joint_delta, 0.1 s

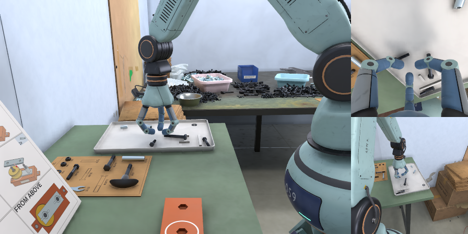R joints 38 24 112 12 36 119, 339 -276 36, 1 1 -100, -97 -25 -1, 26, tips 0 -21 132, 18 10 132, -18 10 133. Torso joints 206. Base. Camera 416 561 351, -14 -94 -30, -99 16 -3

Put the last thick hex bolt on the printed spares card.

R542492533507485577501t500501500i500500500m500500500
